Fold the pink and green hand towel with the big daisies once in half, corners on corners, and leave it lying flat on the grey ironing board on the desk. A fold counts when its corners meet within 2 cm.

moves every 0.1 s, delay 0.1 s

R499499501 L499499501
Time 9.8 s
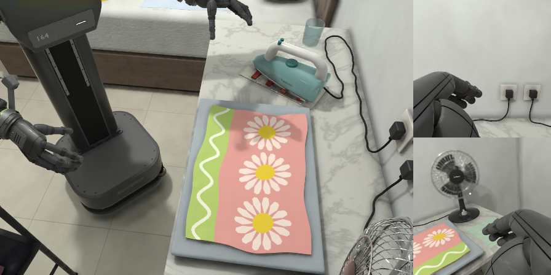C552 R429642354572563528545487412081t513490603i518589604m503590605r489590602l476588586e316644373 L516623431536565433407531481081t513510603i518411604m503411605r489410602l476412586e491575525

Lm500501500
Li498500500m500516499r500509501l500502501
Li497500500m500537488r500536496l502520506
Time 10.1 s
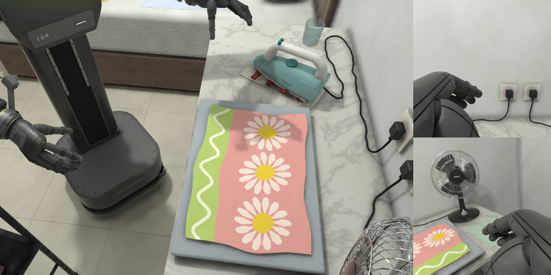C552 R429642354572563528545487412081t513490603i518589604m503590605r489590602l476588586e316644373 L516623431535565433407531481081t513510603i517411604m503415605r489412602l476413586e491575525

Li496500500m501547468r502554473l505545497
Li497500500m502535463r502544457l506551473
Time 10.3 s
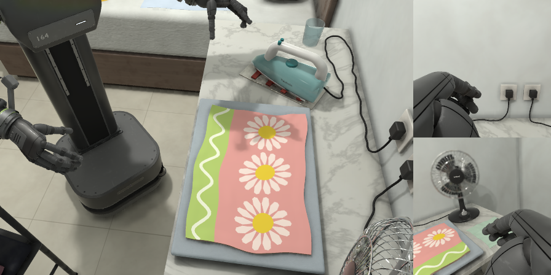C552 R429642354572563528545487412081t513490603i518589604m503590605r489590602l476588586e316644373 L516623431535565433407531481068t513510603i515411604m504448592r489447596l478435591e491575525

Lr502520462l503532461
Ll502510471
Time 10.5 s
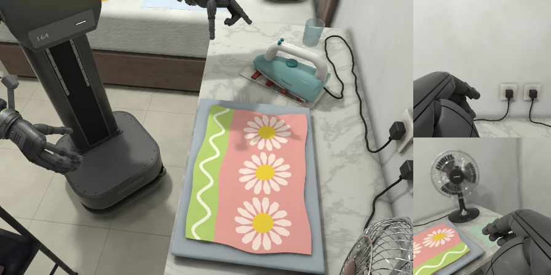C552 R429642354572563528545487412081t513490603i518589604m503590605r489590602l476588586e316644373 L516623431535565433407531481061t513510603i513411604m505463569r491467564l482468565e491575525

Lm500501494
Lr500499496l501500495
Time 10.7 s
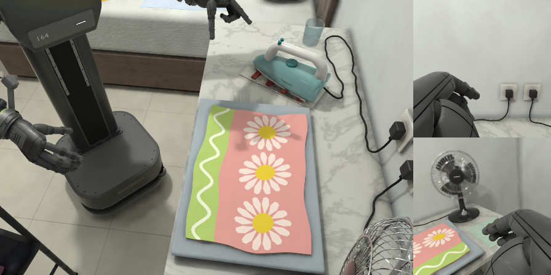C552 R429642354572563528545487412081t513490603i518589604m503590605r489590602l476588586e316644373 L516623431535565433407531481060t513511603i513411604m505464566r491467559l482467554e491575525

Rm500499500 Lr500500498l500500498
Ri498500500m500484499r500491501l500498501 Lr500500498l500500498
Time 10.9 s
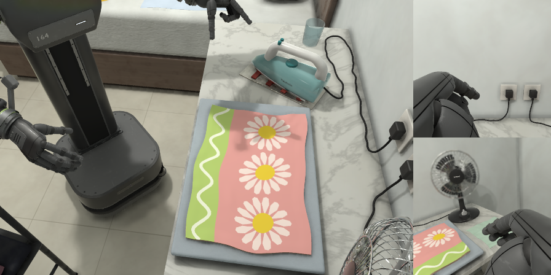C552 R429642354572563528545487412081t513490603i518589604m503589605r489590602l476588586e316644373 L516623431535565433407531481060t513511603i513411604m505464563r491466557l482467552e491575525

Ri496500500m500463488r500464495l502480506 Lr500500499l500500499
Ri496500500m501453468r502446473l505455497
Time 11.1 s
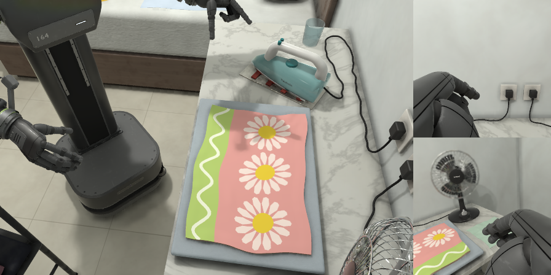C552 R429642354572563528545487412078t513490603i516589604m503571603r489576603l477582589e316644373 L516623431535565433407531481060t513511603i513411604m505464563r492467556l482467551e491575525

Ri497500500m502465463r502457456l506449473 Ll500500499
Rl503468461
